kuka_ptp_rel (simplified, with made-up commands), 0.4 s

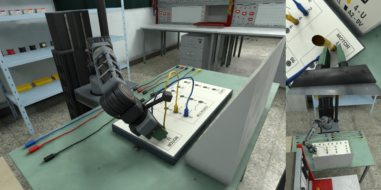R joints 32 56 51 40 78 -102, 640 -220 60, 32 55 -78, 86 -51 0, 22. Torso joints 341. Base. Camera 906 -588 431, -59 66 -46, 76 64 -5

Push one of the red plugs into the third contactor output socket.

PTP_REL {A1 0.79, A2 -1.72, A3 0.52, A4 -1.19, A5 0.23, A6 1.51}
